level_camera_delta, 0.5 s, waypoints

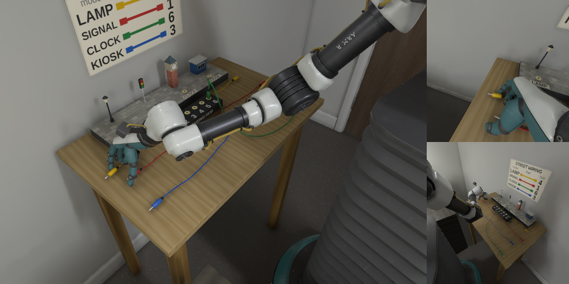R -253 616 533, -28 88 -38, -74 5 67, 49, tips 15 3 124, 15 91 125, 7 43 75, -10 41 66, -21 39 60. Base. Camera 633, -1 69 73, 100 1 0

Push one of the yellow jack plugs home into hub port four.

R498493506500494501482t500513482i501487482m500500500r500500500l501500499 B500500500
